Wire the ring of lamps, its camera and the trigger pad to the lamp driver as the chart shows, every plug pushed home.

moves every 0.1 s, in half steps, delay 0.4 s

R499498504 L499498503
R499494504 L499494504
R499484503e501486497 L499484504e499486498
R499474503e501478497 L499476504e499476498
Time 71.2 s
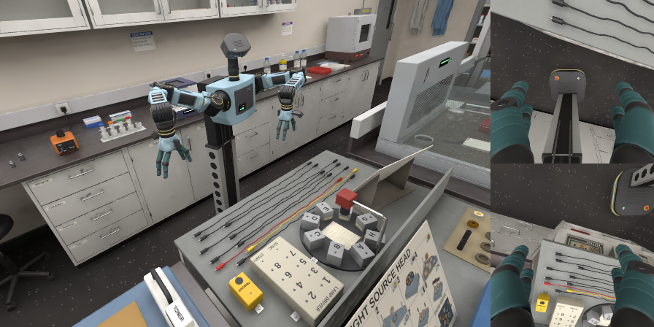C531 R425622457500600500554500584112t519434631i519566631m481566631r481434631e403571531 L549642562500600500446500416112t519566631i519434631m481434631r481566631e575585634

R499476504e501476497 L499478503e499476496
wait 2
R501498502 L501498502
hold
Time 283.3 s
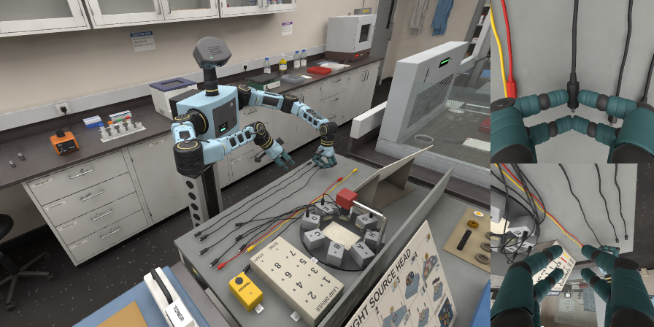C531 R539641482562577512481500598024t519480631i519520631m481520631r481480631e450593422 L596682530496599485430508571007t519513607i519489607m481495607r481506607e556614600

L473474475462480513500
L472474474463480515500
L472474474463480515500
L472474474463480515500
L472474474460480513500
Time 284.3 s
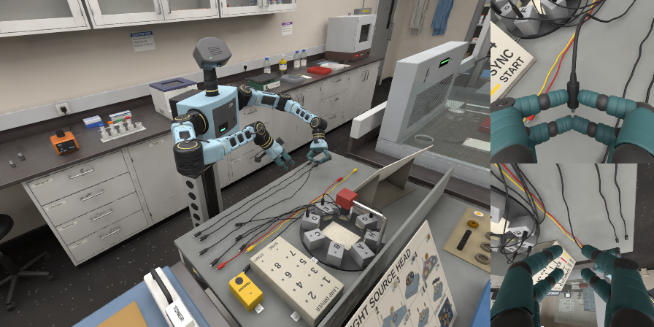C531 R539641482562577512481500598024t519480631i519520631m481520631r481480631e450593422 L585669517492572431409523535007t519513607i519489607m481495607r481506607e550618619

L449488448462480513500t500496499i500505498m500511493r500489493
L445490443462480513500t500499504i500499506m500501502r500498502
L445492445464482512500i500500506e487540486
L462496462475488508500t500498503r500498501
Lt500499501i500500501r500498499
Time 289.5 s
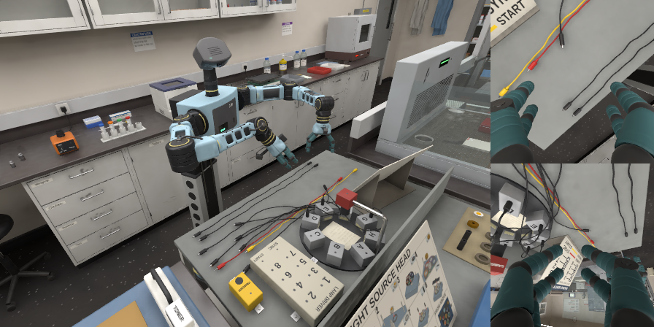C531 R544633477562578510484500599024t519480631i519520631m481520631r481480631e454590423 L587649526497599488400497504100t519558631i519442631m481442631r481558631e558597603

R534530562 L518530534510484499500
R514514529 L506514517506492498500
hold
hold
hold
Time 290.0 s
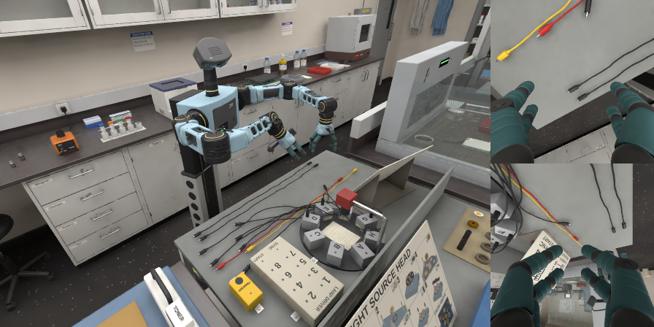C531 R555639498562578511482500598024t519480631i519520631m481520631r481480631e473591433 L594654537499600498401499485100t519558631i519442631m481442631r481558631e557597606

hold
hold
R499500498
L497498499
hold
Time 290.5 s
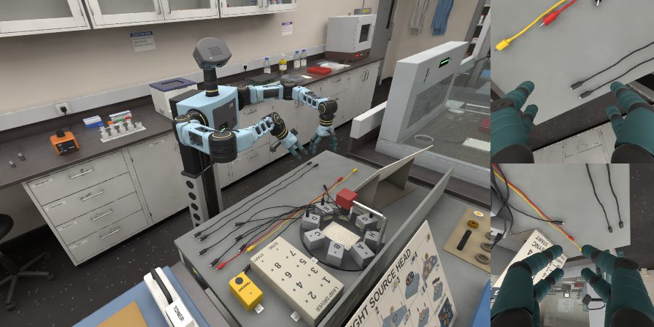C531 R557641502562577512481500598024t519480631i519520631m481520631r481480631e477592435 L594656539500600500402500482100t519558631i519442631m481442631r481558631e557597606

hold
hold
hold
B501499495
B502495481
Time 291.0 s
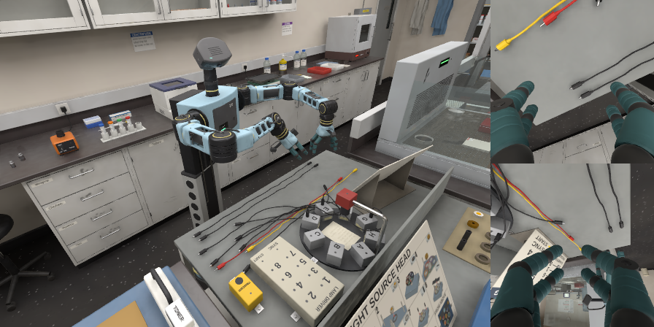C531 R558641502562577512481500598024t519480631i519520631m481520631r481480631e476592435 L595656539500600500402500482100t519558631i519442631m481442631r481558631e557597606

B504489463
R495500491502500499500 B506486452
B506486451
B505488460
B503493477
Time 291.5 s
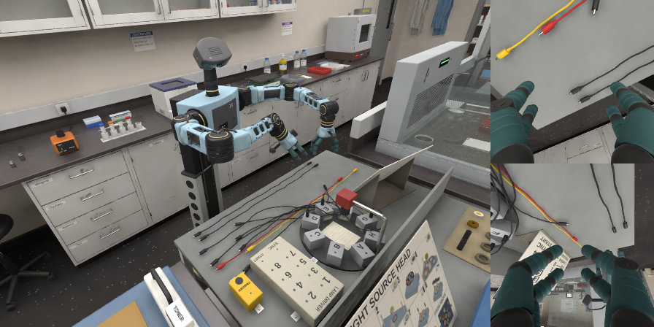C531 R556641497562578509485501599024t519480631i519520631m481520631r481480631e474592433 L595657532500600500401500485100t519558631i519442631m481442631r481558631e559597602

R500496513
hold
hold
hold
hold
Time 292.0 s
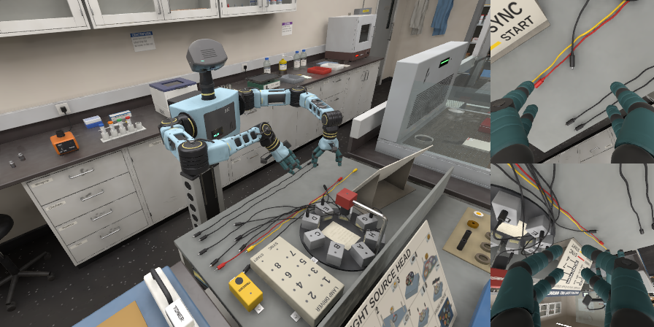C531 R546641474564577501499499600024t519480631i519520631m481520631r481480631e455592423 L589656504500600501400500499100t519558631i519442631m481442631r481558631e565597578

hold
hold
hold
hold
hold
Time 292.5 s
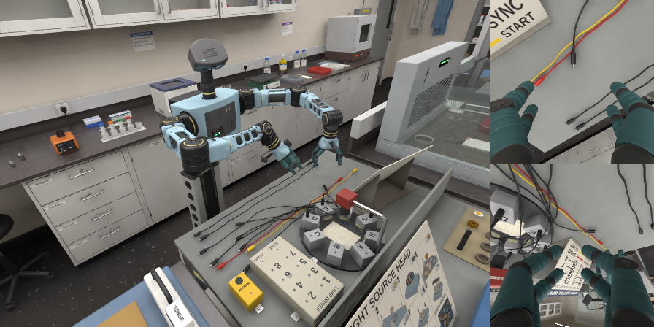C531 R547641475563577501499500600024t519480631i519520631m481520631r481480631e455592424 L590656505500600500400500499100t519558631i519442631m481442631r481558631e565597578

hold
Lt500499500i500501500m500502500r500499500
L496504501t500488500i500512500m500513500r500488500
L496510501
L496514501t500489499i500511500m500512498r500489500
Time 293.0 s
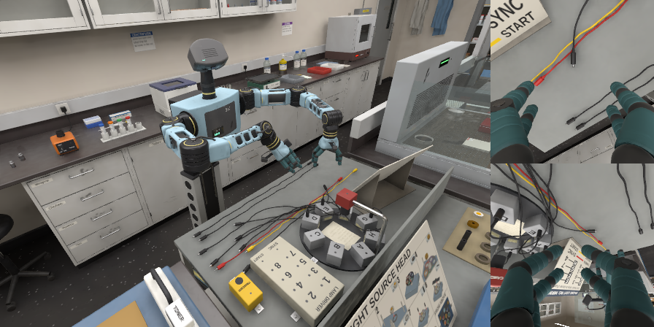C531 R547641475563577501499500600024t519480631i519520631m481520631r481480631e455592424 L590656505500600500400500499100t519558631i519442631m481442631r481558631e565597578

L498514501t500489490i500511491m500513489r500489491
L497514499t500486485i500512487m500516484r500488487
L497516499t500485484i500516483m500515484r500484483
L496516501t500489488i500513486m500511488r500487486
L496514501t500491492i500510490m500508492r500490490
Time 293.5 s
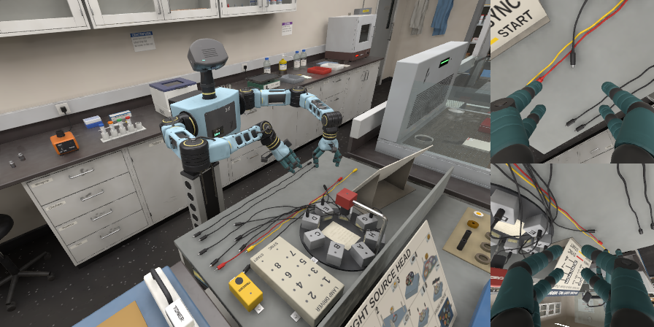C531 R547641475563577501499500600024t519480631i519520631m481520631r481480631e455592424 L590658505500600500400500499075t519545630i519454631m481455630r481546631e565598578

L496514501t500492495i500508493m500508495r500492493
R496498501 L496514501t500493498i500508496m500507497r500492496
L496516501i500502498m500502498r500498498
L498516501i500504500m500503500r500496500
L497514499t500498499i500503499m500504499r500497499
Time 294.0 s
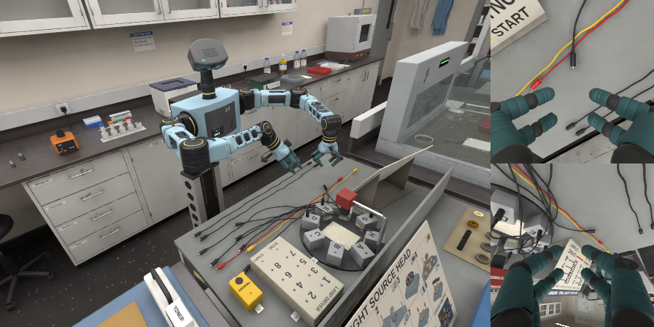C531 R547641475563577501499500600024t519480631i519520631m481520631r481480631e455592424 L590662505500600500400500499035t519525610i519473612m481474611r481527612e565599578

L497514499t500499500i500503500m500502500r500497500
L496514501
L496514501
L496514501
L496516501
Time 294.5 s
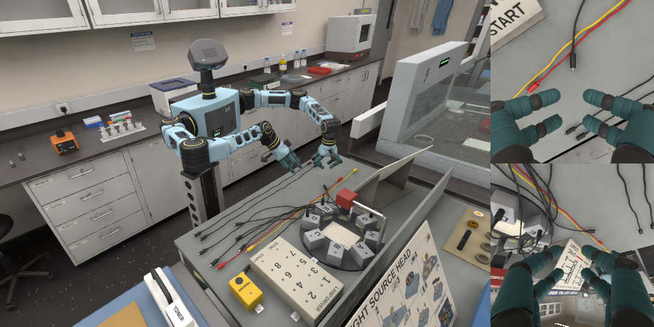C531 R547641475563577501499500600024t519480631i519520631m481520631r481480631e455592424 L589666505500600500400500499022t519519609i519480609m481481609r481520609e564601577

L498516501
L497514499
R496500501 L497514499
L496514501
L496514501
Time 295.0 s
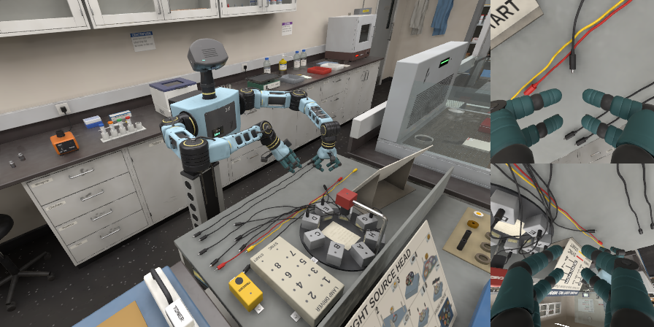C531 R546641475563577501499500600024t519480631i519520631m481520631r481480631e455592424 L589670505500600500400500499022t519519609i519481609m481481609r481519609e564602577

L496514501
L496514501
L498514501
L498514501
L497514499
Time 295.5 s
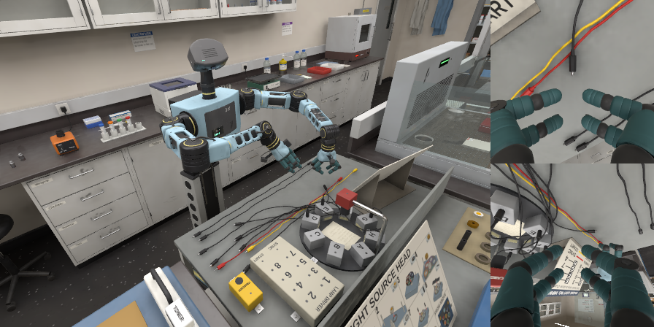C531 R546641476563577501499500600024t519480631i519520631m481520631r481480631e455592424 L589673505500600500400500499021t519519609i519481609m481481609r481519609e564604577

L496510501
L496504501
hold
hold
hold
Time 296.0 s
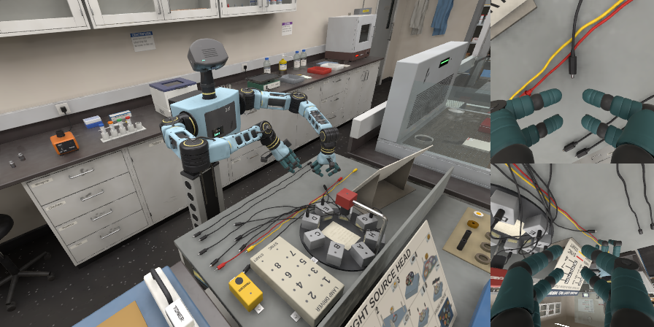C531 R546641476563577501499500600024t519480631i519520631m481520631r481480631e455592424 L589677505500600500400500499021t519519609i519481609m481481609r481519609e564605576

hold
R496498499 L497498499
L497496499
hold
R496498501
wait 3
L494518489
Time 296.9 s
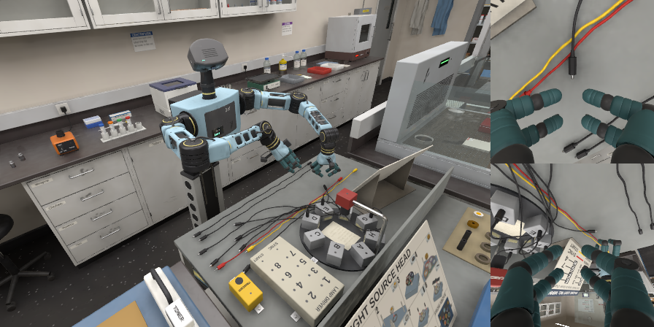C531 R546641475563577501499500600024t519480631i519520631m481520631r481480631e455592424 L589677505500600500400500499021t519519609i519481609m481481609r481519609e564606576

L491538480
L490548476e496518463
L491544480e495514472
L494538487
L494530494
L496526499
L496522501
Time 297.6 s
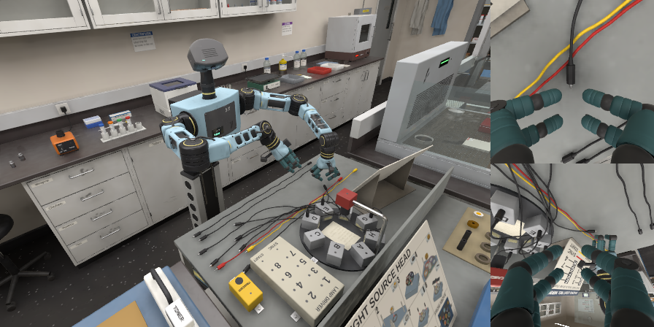C531 R546641476563577501499500600024t519480631i519520631m481520631r481480631e455592424 L588683502500600500400500499021t519519609i519481609m481481609r481519609e564608572

L498518501
L498512501
L496508501
L496504501t500501500
hold
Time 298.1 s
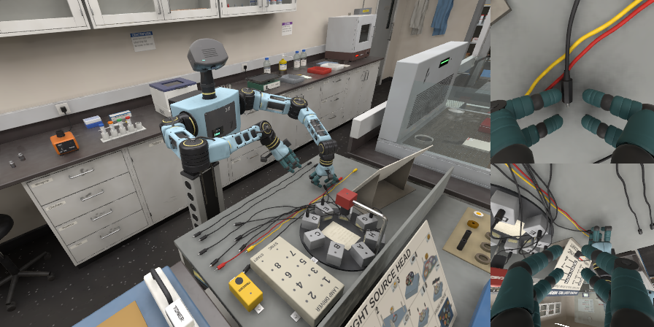C531 R546641476563577501499500600024t519480631i519520631m481520631r481480631e455592424 L588690501500600500400500499021t519519609i519481609m481481609r481519609e563611569

hold
hold
Lt500501501m500500501
Lt500496501i500505501m500504501r500496501
hold
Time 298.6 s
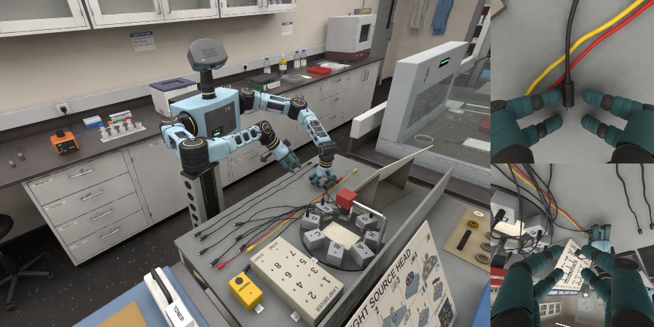C531 R546641476563577501499500600024t519480631i519520631m481520631r481480631e455592424 L588691500500600500400500499021t519519609i519481609m481481609r481519609e563612569

Lt500495500i500505500m500505500r500495500
Lt500495500i500505500m500505500r500495500
Lt500495500i500505500m500505500r500495500
Lt500501500i500499500m500505500r500495500
Li500499500m500505500r500495500
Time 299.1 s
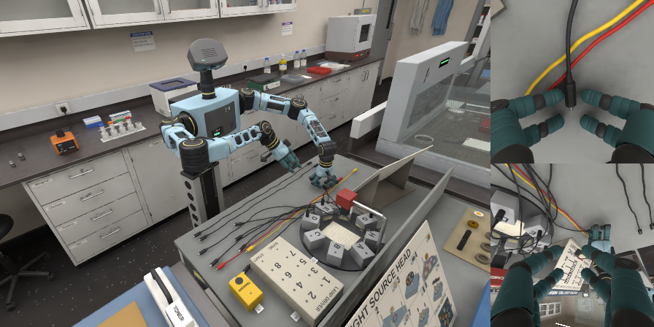C531 R546641476563577501499500600024t519480631i519520631m481520631r481480631e455592424 L588691500500600500400500499015t519516609i519484609m481484609r481516609e563612569

Lm500505500r500495500
Lm500504501r500496501
Lt500499500i500501500m500501500r500499500
Lt500496498i500506497m500504496r500496496
Lt500493495i500511493m500509492r500491492
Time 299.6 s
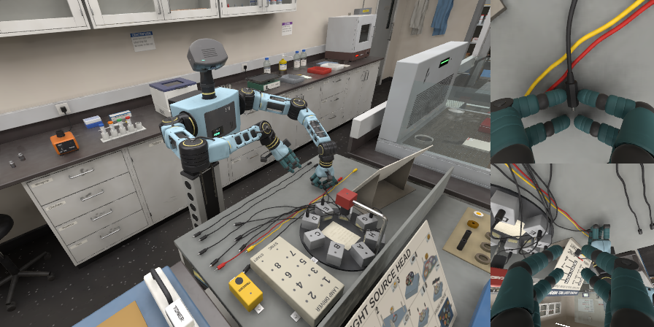C531 R546641476563577501499500600024t519480631i519520631m481520631r481480631e455592424 L588691500500600500400500499011t519513609i519486609m481491609r481509609e563612569

Lt500493495i500512492m500510491r500490491
Lt500493496
Lm500509493r500491493
hold
hold
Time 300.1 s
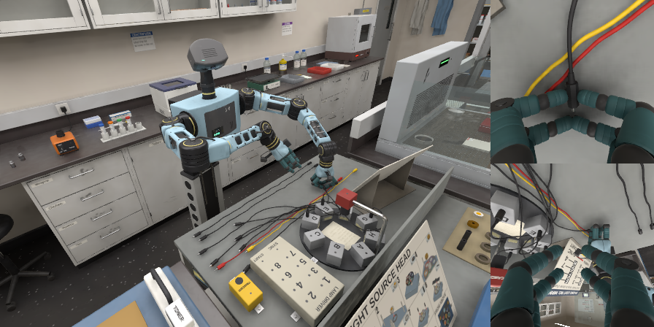C531 R546641475563577501499500600024t519480631i519520631m481520631r481480631e455592424 L588692500500600500400500499008t519512607i519488607m481494607r481505607e563612569

L499490503
L498480501
L497470499497500499500
L495468497492500501500
L492464496483500499500
L492462494475500500500
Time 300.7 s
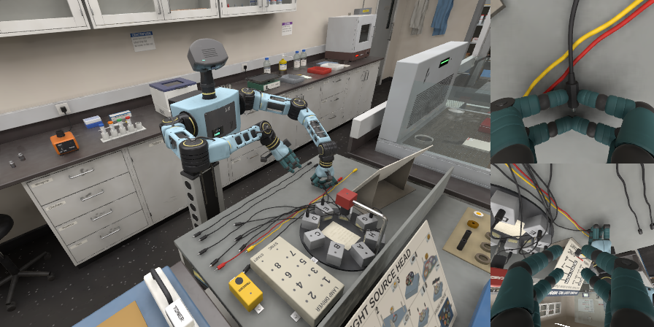C531 R546641475563577501499500600024t519480631i519520631m481520631r481480631e455592424 L588691501500600500400500499007t519512607i519489607m481495607r481505607e563612569

L489462491468500500500
L486462490463500502500
L484464489458500501500
L483464487458500501500
L482468485458500500500
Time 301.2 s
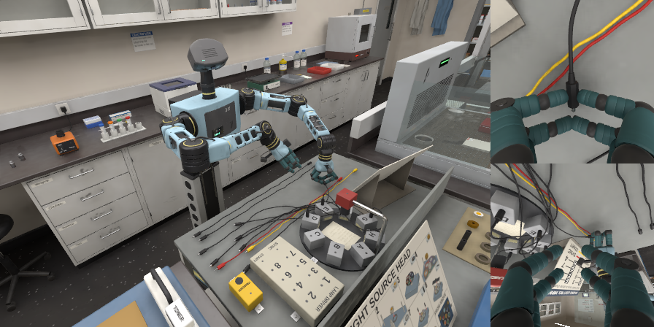C531 R546641475563577501499500600024t519480631i519520631m481520631r481480631e455592424 L587684499501599488400500499007t519512608i519489607m481495607r481505607e563609575

L482470483456500500500e490496552
L481470481456500500500e488500551
L479470482456500502500e488500544
L479470482456500502500e486506541
L479470482456500502500
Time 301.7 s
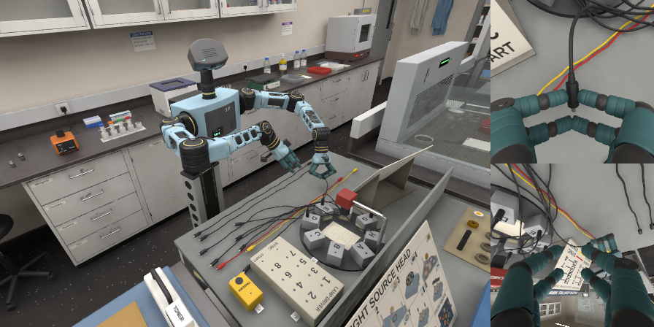C531 R546641476563577501499500600024t519480631i519520631m481520631r481480631e455592424 L584676495501591458400500499007t519512608i519489607m481495607r481505607e562609589

L478472480456500500500
L476476479456500500500
L470480474456500500500
L465482472456500500500
L459486467456502500500
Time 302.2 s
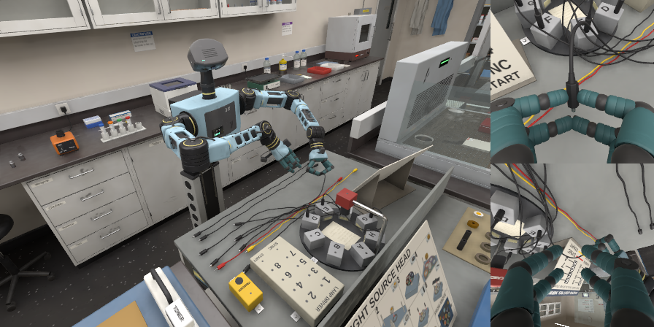C531 R546641476563577501499500600024t519480631i519520631m481520631r481480631e455592424 L580669490501572430400500499007t519512608i519489607m481495607r481505607e559609599

L459488465458500500500
L456490462458500500500
L456490462458500500500
L456490464456500500500
L459492467456498500500
